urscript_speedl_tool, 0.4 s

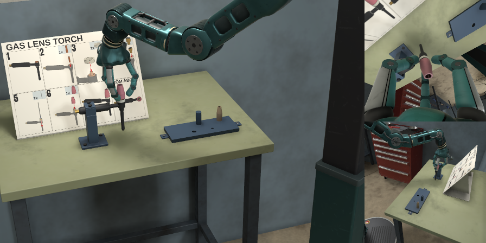R -199 761 1640, 13 98 -13, 71 -18 -68, 33, tips 0 -25 153, 21 12 152, -21 12 152. Base. Camera 1771, -1 46 89, 100 2 0

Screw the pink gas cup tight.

speedl(in_tool([-0.001, -0.001, 0.000, 0.00, 0.00, 0.02]), a=5)
rq_move(224)
set_thumb([0.000, 0.017, 0.000])
set_index([-0.008, -0.006, 0.000])
set_middle([0.012, -0.006, 0.000])
set_base([0.000, 0.000, 0.000])
